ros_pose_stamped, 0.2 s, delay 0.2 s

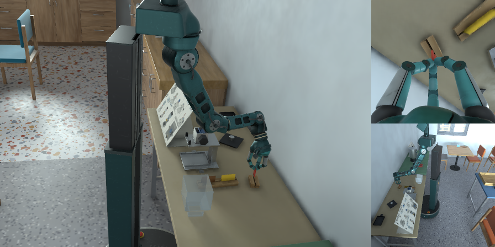R 478 177 99, 0 0 -100, -60 80 0, 0, tips 0 -6 151, 10 6 152, -5 3 152. Base. Camera 159 -1191 1114, -3 86 -51, 99 8 8
pose: {position: {x: 0.4782, y: 0.1774, z: 0.0986}, orientation: {x: -0.319, y: 0.948, z: -0.001, w: 0.002}}
gripper: {position: 0.0000}
thumb: {thumb_x: 0.0000, thumb_y: -0.0059, thumb_z: 0.1508}
index: {index_x: 0.0096, index_y: 0.0055, index_z: 0.1515}
middle: {middle_x: -0.0051, middle_y: 0.0029, middle_z: 0.1516}
base: {forward: 0.0000, left: 0.0000, turn_left: 0.000}

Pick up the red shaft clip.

pose: {position: {x: 0.4190, y: 0.2094, z: 0.1549}, orientation: {x: -0.476, y: 0.879, z: 0.000, w: -0.001}}
gripper: {position: 0.0473}
thumb: {thumb_x: 0.0000, thumb_y: 0.0257, thumb_z: 0.1257}
index: {index_x: -0.0301, index_y: -0.0167, index_z: 0.1112}
middle: {middle_x: 0.0317, middle_y: -0.0179, middle_z: 0.1110}
